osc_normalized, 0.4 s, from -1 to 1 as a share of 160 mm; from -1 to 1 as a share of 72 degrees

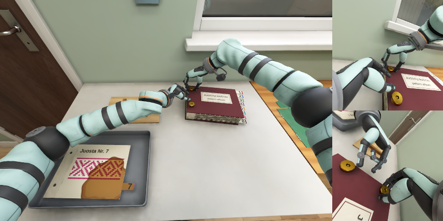R 706 -138 68, 0 0 -100, 35 94 0, 20, tips 12 21 105, 18 55 106, 3 54 105. L 640 -110 85, 11 -86 -50, -99 -13 0, 10, tips 8 -23 105, 13 -54 106, 5 -37 62. Base. Head -2 31. Camera 249 -3 454, 64 -3 -77, -3 -100 1

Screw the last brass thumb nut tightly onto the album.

[-0.010, 0.050, 0.003, 0.000, 0.000, 0.000, 0.91, 0.013, 0.083, -0.028, -0.006, -0.039, -0.017, 0.005, -0.011, -0.010, 0.001, -0.006, 0.013, 0.000, 0.000, 0.000, 0.84, 0.007, -0.004, -0.003, 0.000, 0.007, -0.002, 0.000, 0.000, 0.000, 0.000, 0.000, 0.000, 0.000, 0.000]
